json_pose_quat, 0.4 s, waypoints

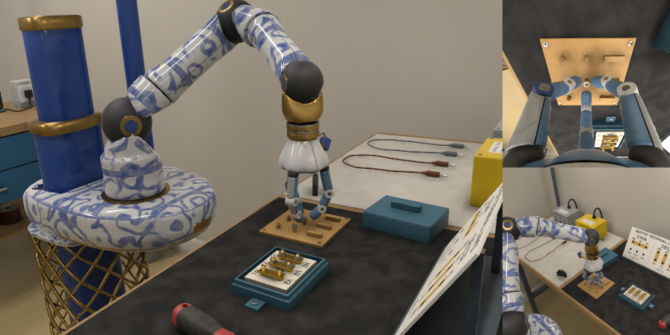R 490 39 32, 0 0 -100, 86 -50 0, 19, tips 0 -17 147, 15 9 147, -15 9 146. Base. Camera 900 -715 402, -55 78 -31, 83 56 -5
{"arm": {"position": [0.490, 0.039, 0.032], "rotation": [0.001, 0.867, 0.499, -0.001], "gripper": 0.019, "thumb": [0.000, -0.017, 0.147], "index": [0.015, 0.009, 0.147], "middle": [-0.015, 0.009, 0.146]}, "base": [0.000, 0.000, 0.000]}

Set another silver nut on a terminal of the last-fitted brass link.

{"arm": {"position": [0.490, 0.038, 0.024], "gripper": 0.018, "thumb": [0.000, -0.018, 0.147], "middle": [-0.014, 0.008, 0.146]}, "base": [0.000, 0.000, -0.001]}
